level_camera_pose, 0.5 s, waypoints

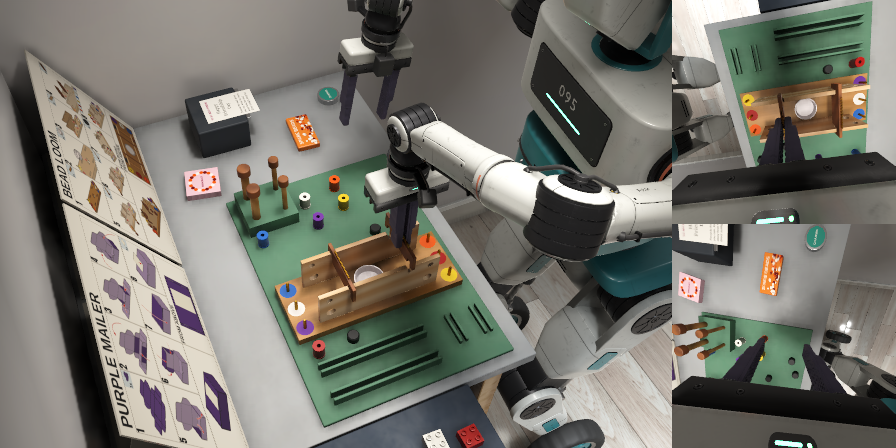R 54 960 1058, -13 99 -6, 91 15 38, 70. L 112 980 765, 0 100 0, -92 0 -38, 5. Base. Camera 1114, 0 78 63, 100 0 0
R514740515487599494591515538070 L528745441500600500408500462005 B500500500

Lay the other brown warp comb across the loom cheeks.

R513740514488599495591513539070 L528747441500600500408500461000
